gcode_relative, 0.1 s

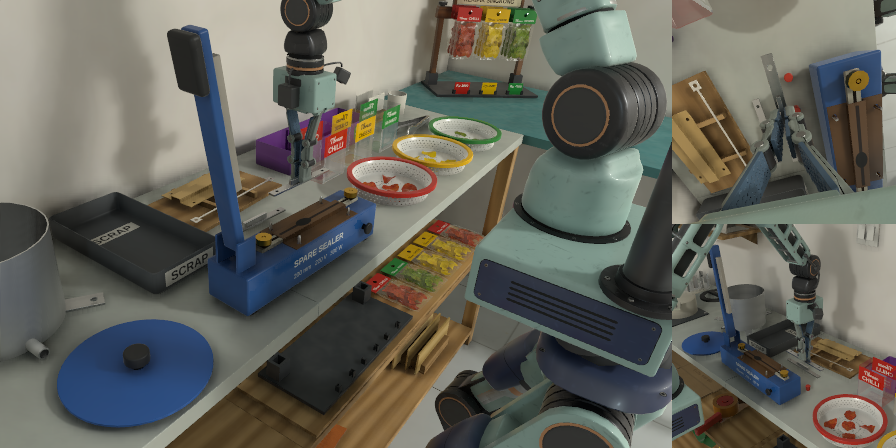R 501 -26 888, -1 0 -100, -100 4 1, 5. Base. Camera -65 735 1307, 47 -74 -49, -82 -57 7

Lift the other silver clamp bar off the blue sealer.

G91 G1 X1.6 Y-0.7 Z-21.0 A0.0 B0.0 C0.0 S0.0
